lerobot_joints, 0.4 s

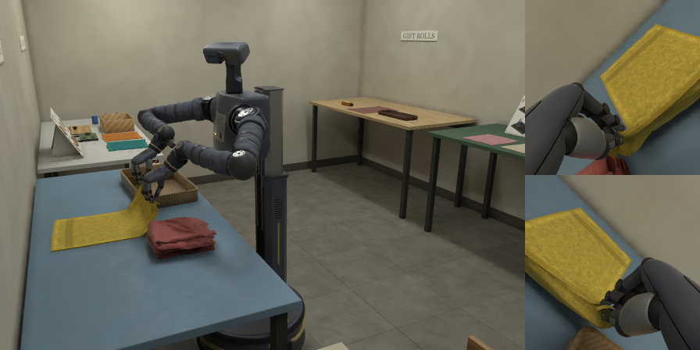R joints 80 37 -96 132 31 -85 90, 453 -58 140, 13 3 -99, 97 18 14, 0, tips 14 38 124, 22 51 126, 3 49 126, -12 47 122, -28 48 109. L joints 64 62 -78 137 32 -72 69, 456 178 140, 13 -2 -99, -97 19 -14, 0, tips 14 -40 125, 22 -52 126, 5 -53 126, -12 -47 122, -27 -49 109. Torso joints 692. Base. Camera 747 1815 724, -39 -87 -30, -91 42 -1
{"right_j1.pos": 79.8, "right_j2.pos": 36.6, "right_j3.pos": -95.8, "right_j4.pos": 132.0, "right_j5.pos": 31.0, "right_j6.pos": -84.7, "right_j7.pos": 89.6, "right_grip.pos": 0, "right_thumb_x.pos": 14.2, "right_thumb_y.pos": 38.5, "right_thumb_z.pos": 124.4, "right_index_x.pos": 22.1, "right_index_y.pos": 50.6, "right_index_z.pos": 125.7, "right_middle_x.pos": 2.9, "right_middle_y.pos": 49.4, "right_middle_z.pos": 126.4, "right_ring_x.pos": -12.4, "right_ring_y.pos": 47.3, "right_ring_z.pos": 121.7, "right_little_x.pos": -28.0, "right_little_y.pos": 48.5, "right_little_z.pos": 109.4, "left_j1.pos": 63.7, "left_j2.pos": 62.3, "left_j3.pos": -78.5, "left_j4.pos": 137.3, "left_j5.pos": 31.8, "left_j6.pos": -72.1, "left_j7.pos": 69.3, "left_grip.pos": 0, "left_thumb_x.pos": 14.1, "left_thumb_y.pos": -39.9, "left_thumb_z.pos": 124.5, "left_index_x.pos": 21.8, "left_index_y.pos": -52.2, "left_index_z.pos": 126.0, "left_middle_x.pos": 4.9, "left_middle_y.pos": -52.9, "left_middle_z.pos": 126.1, "left_ring_x.pos": -12.5, "left_ring_y.pos": -47.1, "left_ring_z.pos": 121.8, "left_little_x.pos": -27.1, "left_little_y.pos": -48.7, "left_little_z.pos": 109.5, "t1.pos": 692.5, "forward.pos": 0.0, "left.pos": 0.0, "turn_left.pos": 0.0}

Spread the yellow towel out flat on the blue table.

{"right_j1.pos": 76.5, "right_j2.pos": 35.6, "right_j3.pos": -97.2, "right_j4.pos": 134.2, "right_j5.pos": 33.9, "right_j6.pos": -86.8, "right_j7.pos": 91.0, "right_grip.pos": 0, "right_thumb_x.pos": 20.1, "right_thumb_y.pos": 77.5, "right_thumb_z.pos": 102.5, "right_index_x.pos": 18.7, "right_index_y.pos": 27.7, "right_index_z.pos": 114.1, "right_middle_x.pos": 5.4, "right_middle_y.pos": 36.0, "right_middle_z.pos": 118.5, "right_ring_x.pos": -12.4, "right_ring_y.pos": 47.8, "right_ring_z.pos": 121.7, "right_little_x.pos": -27.9, "right_little_y.pos": 48.4, "right_little_z.pos": 109.4, "left_j1.pos": 60.4, "left_j2.pos": 62.8, "left_j3.pos": -80.5, "left_j4.pos": 139.9, "left_j5.pos": 33.2, "left_j6.pos": -74.6, "left_j7.pos": 69.7, "left_grip.pos": 0, "left_thumb_x.pos": 20.7, "left_thumb_y.pos": -79.6, "left_thumb_z.pos": 102.0, "left_index_x.pos": 18.7, "left_index_y.pos": -28.8, "left_index_z.pos": 114.0, "left_middle_x.pos": 4.9, "left_middle_y.pos": -40.0, "left_middle_z.pos": 119.3, "left_ring_x.pos": -12.5, "left_ring_y.pos": -47.3, "left_ring_z.pos": 121.8, "left_little_x.pos": -27.5, "left_little_y.pos": -49.2, "left_little_z.pos": 109.5, "t1.pos": 693.6, "forward.pos": 0.0, "left.pos": 0.0, "turn_left.pos": 0.0}
